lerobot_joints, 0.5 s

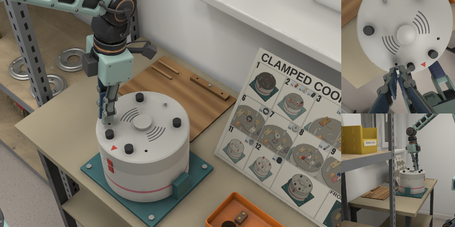R joints -4 13 0 115 3 61 -166, 391 40 941, -17 3 -99, -20 -98 0, 8. Torso joints 288. Base. Camera 43 -602 1754, 42 51 -75, 76 -65 -2
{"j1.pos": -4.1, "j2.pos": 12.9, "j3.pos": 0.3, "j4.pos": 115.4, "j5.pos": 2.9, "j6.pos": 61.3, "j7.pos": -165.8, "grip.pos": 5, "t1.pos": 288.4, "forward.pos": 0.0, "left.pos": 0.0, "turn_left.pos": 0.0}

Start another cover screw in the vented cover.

{"j1.pos": -4.2, "j2.pos": 14.2, "j3.pos": 0.5, "j4.pos": 116.2, "j5.pos": 3.0, "j6.pos": 59.2, "j7.pos": -165.6, "grip.pos": 0, "t1.pos": 288.4, "forward.pos": 0.0, "left.pos": -0.1, "turn_left.pos": 0.0}
